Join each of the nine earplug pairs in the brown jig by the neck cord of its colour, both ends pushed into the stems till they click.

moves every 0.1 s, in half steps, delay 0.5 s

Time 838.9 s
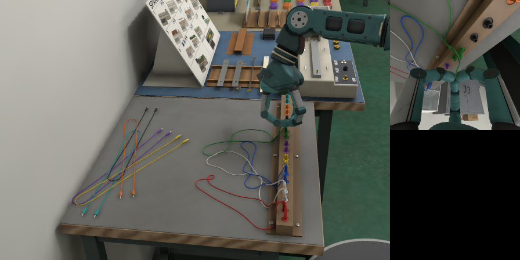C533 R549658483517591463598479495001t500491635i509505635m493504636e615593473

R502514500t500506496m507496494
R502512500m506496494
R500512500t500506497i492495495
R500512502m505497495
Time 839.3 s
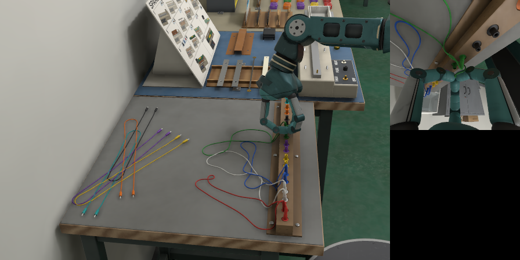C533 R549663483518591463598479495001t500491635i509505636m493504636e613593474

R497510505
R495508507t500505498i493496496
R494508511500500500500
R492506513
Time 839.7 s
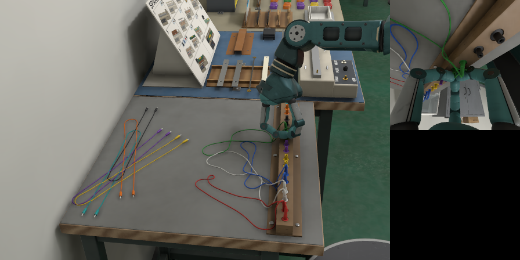C533 R549666483517591463598479495001t500491635i509505635m494504636e613593474

R490504516
hold
R490506516
hold
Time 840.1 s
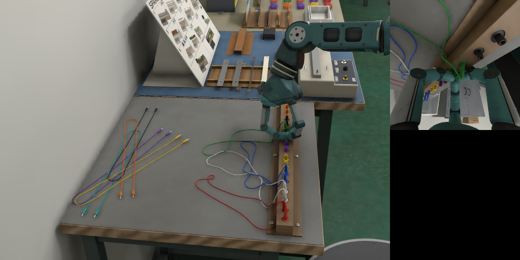C533 R549667483517591463598480495001t500491635i509505635m493504636e612593474

hold
Rt500509495i488493492m511494491
Rt500514490i482490485m517490484
Rt500515489i481489483m518489482
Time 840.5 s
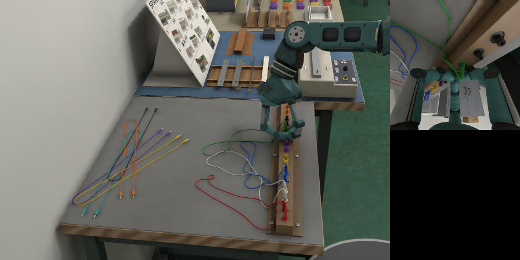C533 R549667483518591463598479495002t500491635i509505635m493504636e612593474

R490504514i481489483
R492500512
R495496505
R496488503
R496480501
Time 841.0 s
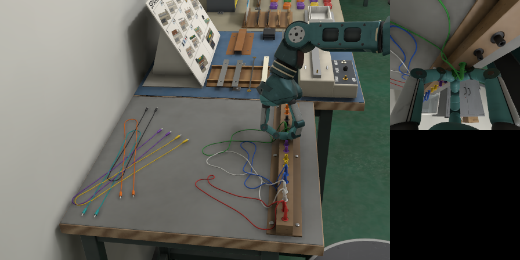C533 R549667483517591463598479495001t500492635i509505635m493504636e612593474

R500470498
R504464497501494504500
R502470500503476518500
R502484502505456532500
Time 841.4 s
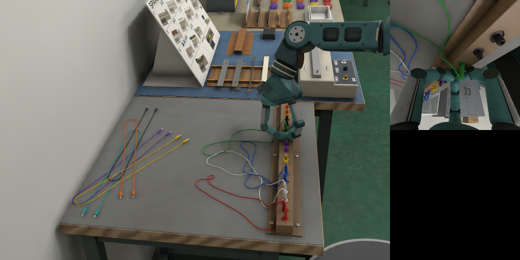C533 R549667483518591463598479495001t500492636i509505635m494504636e613593474

R503494504508444537500
R503500506510440537500
R503500504512440536500
R503502504514440534500
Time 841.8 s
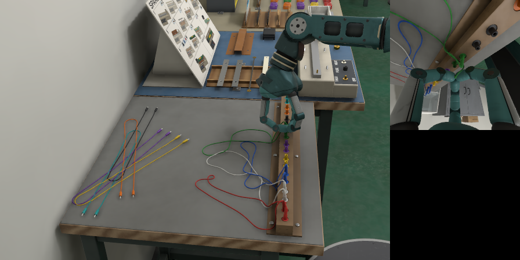C533 R549660483516592464598481497001t500492636i509505635m494504636e614593473

R501502504518440534500
R501500504521440531500
R503500504523438529500
R503502504522442525500
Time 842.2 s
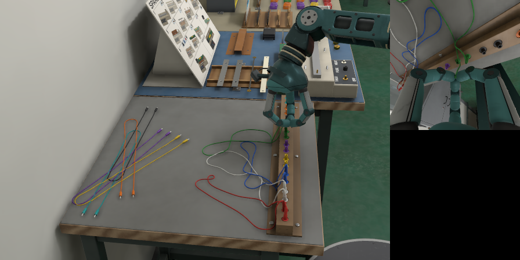C533 R549658484504596474594505534001t500492636i509505635m494504636e618592470

R503502504521452519500
R501500504516464513500
R500500502509482507500
R498500500502494502500
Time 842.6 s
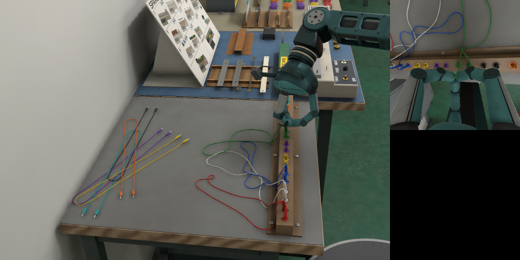C533 R549658485489598485566518573001t500492636i509505635m494504636e619592468

R500500500
hold
R500500500500502500500
hold
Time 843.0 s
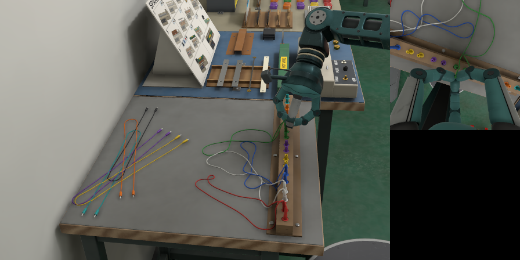C533 R550659486478597494532513594001t500492636i509505635m494504636e620591467

R494504501498500511500
R487510504496500523500
R488516504496502523500
R494520501498502512500
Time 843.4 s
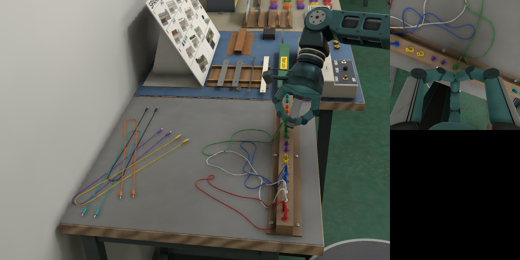C533 R550659486477597495529512595001t500492636i509505635m494504636e620591467

R498520500
R498514500500500502500
R500508500
R504506497
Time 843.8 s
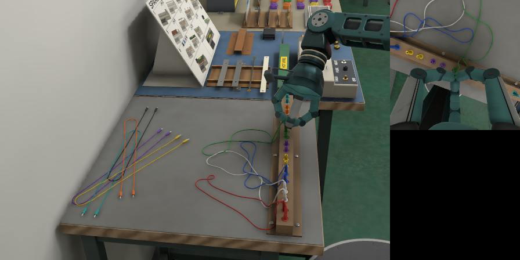C533 R548660487469595493528516595001t500492636i509505635m494504636e620591466

hold
R503506495
R504508497
R504510497
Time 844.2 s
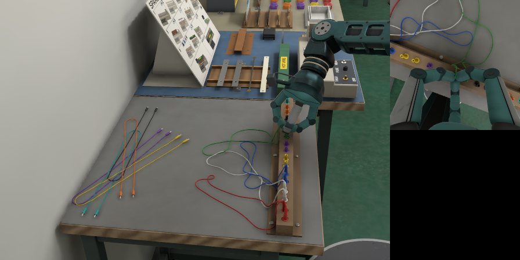C533 R547663487463593492528519594001t500492635i509505635m494504636e619591466

R502510498
R499512496
R500514498
R502516498
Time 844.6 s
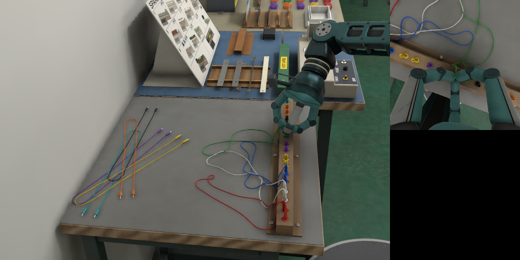C533 R547664486462592493528519594001t500492635i509505635m494504636e619591465

R502518498
R504520497
R504520497
hold
